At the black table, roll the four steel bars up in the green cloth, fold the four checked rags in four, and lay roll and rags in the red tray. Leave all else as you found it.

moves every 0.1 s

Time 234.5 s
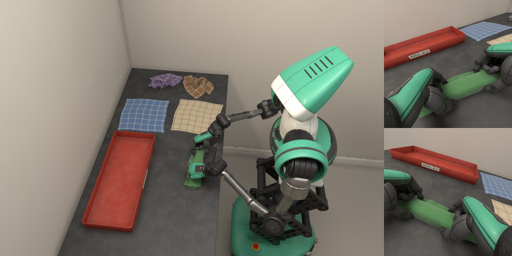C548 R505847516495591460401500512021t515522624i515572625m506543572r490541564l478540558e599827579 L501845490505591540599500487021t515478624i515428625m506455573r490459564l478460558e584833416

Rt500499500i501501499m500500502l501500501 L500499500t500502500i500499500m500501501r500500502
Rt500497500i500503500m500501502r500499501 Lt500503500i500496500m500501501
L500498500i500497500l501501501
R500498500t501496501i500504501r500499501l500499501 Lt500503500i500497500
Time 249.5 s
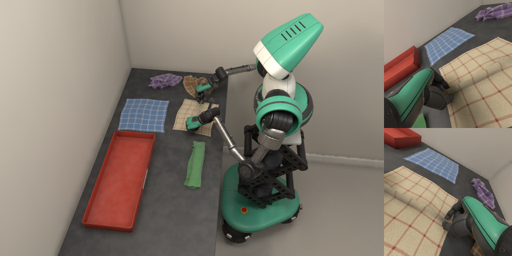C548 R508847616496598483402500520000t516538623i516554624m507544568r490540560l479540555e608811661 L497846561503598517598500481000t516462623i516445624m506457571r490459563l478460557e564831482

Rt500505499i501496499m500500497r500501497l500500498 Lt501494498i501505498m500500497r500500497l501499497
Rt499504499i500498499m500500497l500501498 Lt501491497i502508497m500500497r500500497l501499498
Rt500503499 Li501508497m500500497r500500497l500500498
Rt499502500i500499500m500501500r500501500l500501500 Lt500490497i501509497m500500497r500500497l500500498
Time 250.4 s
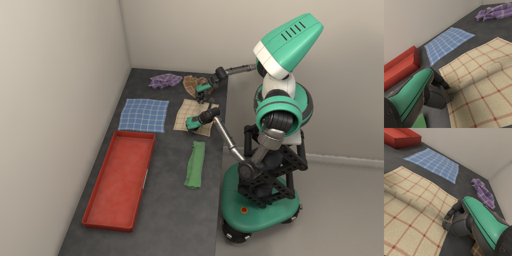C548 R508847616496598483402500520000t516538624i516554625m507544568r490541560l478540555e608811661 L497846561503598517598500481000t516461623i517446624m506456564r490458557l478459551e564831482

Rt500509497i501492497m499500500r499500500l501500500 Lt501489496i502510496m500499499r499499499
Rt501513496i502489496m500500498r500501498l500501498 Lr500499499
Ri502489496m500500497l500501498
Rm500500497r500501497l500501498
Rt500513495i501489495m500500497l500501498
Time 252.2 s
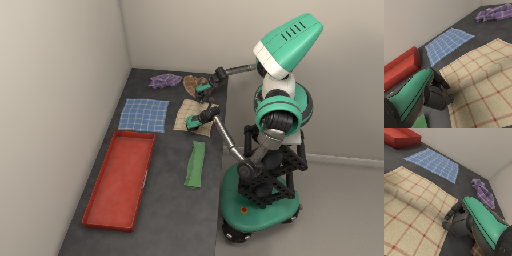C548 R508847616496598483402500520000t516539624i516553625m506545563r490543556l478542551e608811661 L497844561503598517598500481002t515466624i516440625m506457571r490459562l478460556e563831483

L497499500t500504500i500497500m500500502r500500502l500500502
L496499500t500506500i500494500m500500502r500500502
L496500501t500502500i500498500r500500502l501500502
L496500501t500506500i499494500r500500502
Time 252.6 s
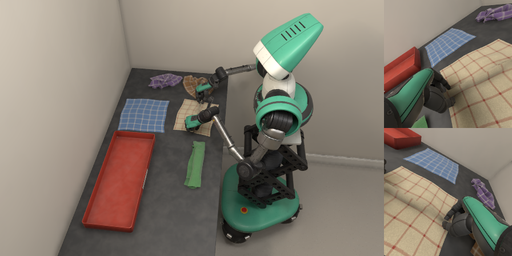C548 R508847616496598483402500520000t516539624i516553625m506545563r490543556l478542551e608811661 L496844561503598517598500481012t515472624i516434625m506456574r490459564l478460558e562831483

L496500501t500503500i499497500
Lt500505500i500494500r500501501l500501501
L497501501i500496500r500501501
L498502500t500503500
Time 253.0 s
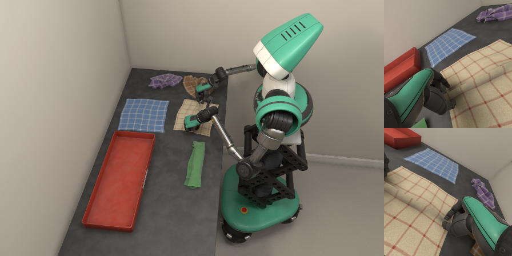C548 R508847616496598483402500520000t516539624i516553625m506545563r490543556l478542551e608811661 L495844561503598517598500481019t515477624i515429625m506456574r490460566l479461559e562831483

L499503500
L500504500
L500504500
hold
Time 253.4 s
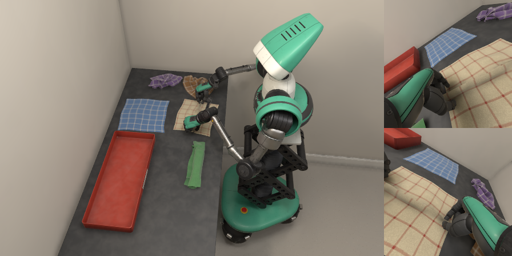C548 R508847616496598483402500520000t516539624i516553625m506545563r490543556l478542551e608811661 L494845561503598517598500481021t515479624i515428625m506456574r490460566l478461560e562831483

L500502500
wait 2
Lt500497500i500502500
Lt501489498i501510498m500500498r500499498l501500498
Lt502482496i502517496m500500497r500500497
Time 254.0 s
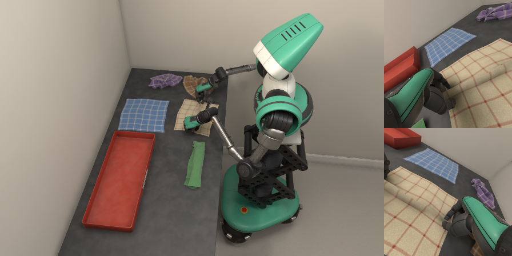C548 R508847616496598483402500520000t516539624i516553625m506545563r490543556l478542551e608811661 L494846561503598517598500481012t516472623i516434624m507456573r490460565l479461558e562831483

Lt501482496i502517496m500500497r500500497l501500497
Lt501485496i502514496m500500497r500500497
Lt500493499i500506499m500500497r500500497l501500497
Lt500495499m500500497r500500497
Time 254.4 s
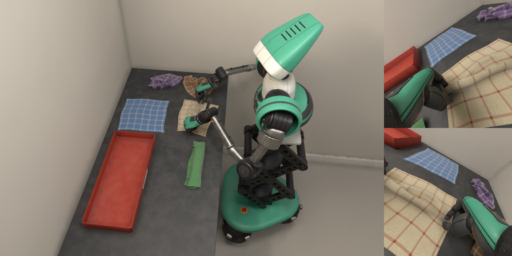C548 R508847616496598483402500520000t516539624i516553625m506545563r490543556l478542551e608811661 L494846561503598517598500481000t516461621i517445622m507456569r490460562l479461556e562831483

Lt500498500i500502500m500500497r500500497l500500498
Lt500497500i500503500m500500497r500500497l500500498
Lt500499500i500501500m500500497l500499498
Lt500494498i501506498m500500497r499499498
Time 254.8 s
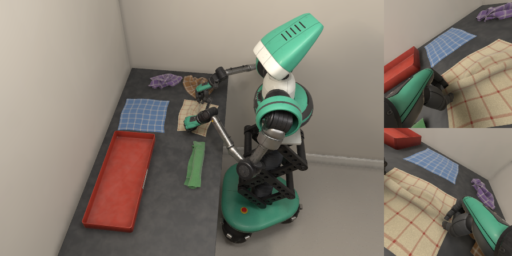C548 R508847616496598483402500520000t516539624i516553625m506545563r490543556l478542551e608811661 L494846561503598517598500481000t516461622i516445623m507456565r491460558l479460552e562831483

Lt500493498m500499498l500499499
Lt500494499i501505499m500499498r500499499l500499499
Lt500495499r500498499l500499499
Li500504499
Lt500497499i500503499
Lt500499500i500501500m500500501
Lm500501502r500500501l500500501
Lt500495498i501505498
Lt501491497i502509497
Lm500499499r500499499
Li501509497l500500499
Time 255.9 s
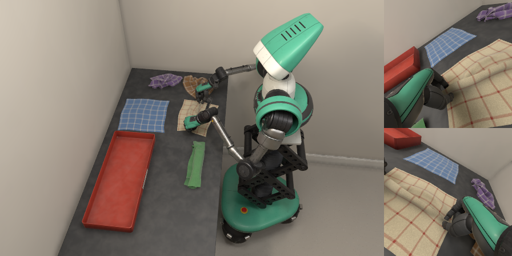C548 R508847616496598483402500520000t516539624i516553625m506545563r490543556l478542551e608811661 L494846561503598517598500481000t516461623i517445624m507455564r490457557l478459552e562831483

Lt500491497
Lm500500499
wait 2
R500501501 L499500500
R499499501 L498499501
R496495501 L497496501
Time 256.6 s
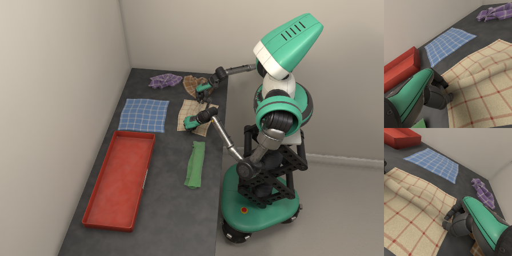C548 R508847616497598483402500520000t516539624i516553625m506545563r490543556l478542551e608811661 L494845561503598517598500481000t516461623i516445624m507455563r490457556l478459551e562831483

R494490500500499500500t501511496i502491496 L496492501t501490497
R493486500t500507498i501495498 L496489500
R492484501t500505499i501496499m500500501r500499500l501500501 L496488500500499500500i502509497
R491483501500499500500m500500502r500499501 L495487500i502510497
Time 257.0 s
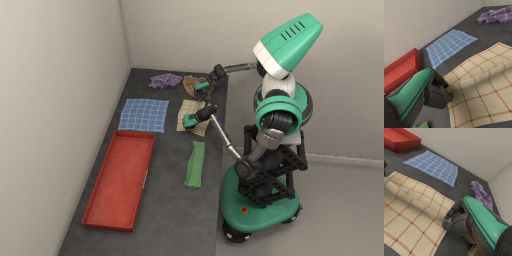C548 R506842617497598483402500519000t516539624i517554625m506545563r490543556l478542551e605811662 L492842561504598517598500481000t516460623i517445624m507455563r490457556l478459551e560830485

R491483501 L494487500
R491483500t500506498 L493487500t500490496i501510496
R490483501500499501500r500500501l500500501 L492487501500499501500t500489496i501510496
R487483501m500499501 L491487501
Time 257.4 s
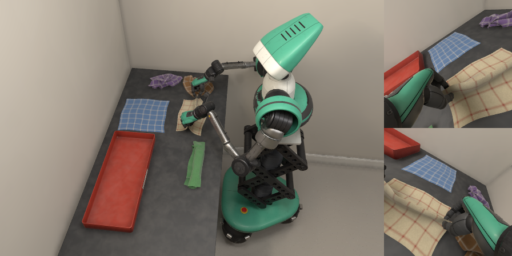C548 R502835617497598483402500518000t516539624i517555625m506545564r490542557l478541552e599811662 L490837561503598517598500482000t516461623i516445624m507455563r490457556l478459551e556829487

R485483502501499502500 L489487501500499502500
R483482501501499503500 L487486501500499503500
R482482501501499503500 L486486501501498503500
R481482501500499503500 L485485501501498503500
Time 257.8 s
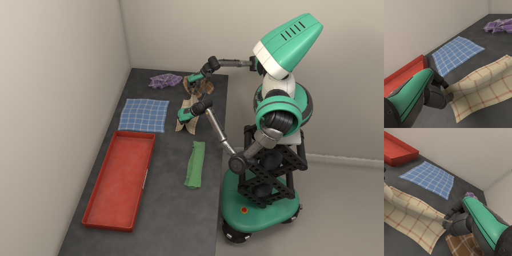C548 R495828618494598484401497516000t516539624i517555625m507544565r490543558l478541553e592811661 L485831562499598518599504484000t516461623i516445624m507455563r490457556l478459551e553828489

R481482502500499504500 L485486501501499503500
R481483502500499504500 L484486501500499504500
R481485502501499503500 L484488501500499503500e484490498
R479487502501499503500 L483489502500499503500e481487493
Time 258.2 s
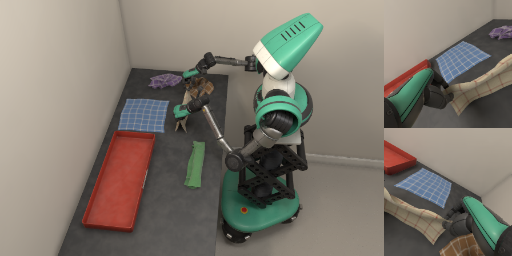C548 R487822618490598484401492515000t516539624i517555625m507544565r490543558l478541553e585810660 L478826563495598518599508485000t516461623i516445624m507455563r490457556l478459551e548825491

R478488502500499503500 L481490501501499503500e483488495
R477489502500499503500 L480491502501499503500e488491501
R477491501500499503500 L480492501501499503500
R479493502501499503500 L482493502
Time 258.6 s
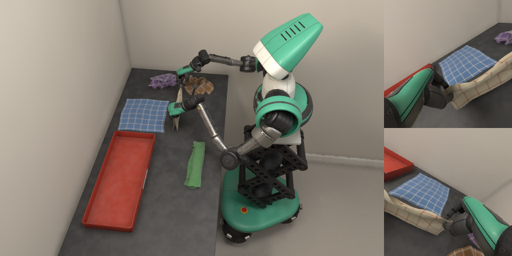C548 R478817619487598484402489513000t516539624i517555625m507544565r490543558l478541553e578810657 L470822563491598519598512487000t516461623i516445624m507455563r490457556l478459551e542821490

R482494501 L485494501500499502500
R487495501500500502500 L489496501
R491496501 L493497500500500502500
R496498501500500501500i500494498 L497499500
